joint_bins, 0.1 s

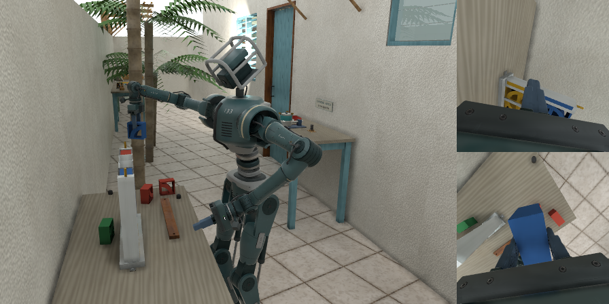R joints 104 82 -85 91 -88 109 47, 391 -511 451, 0 -1 -100, -61 -79 1, 48. L joints 28 88 -85 120 -69 -38 49, 403 345 226, 91 -24 -34, 33 -10 94, 0. Torso joints 490. Base. Camera 880 1500 865, -45 -85 -27, -89 47 0

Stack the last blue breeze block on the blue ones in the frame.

135 117 123 132 134 128 157 88 128 129 128 129 128 128 128 0 127 128 128 128
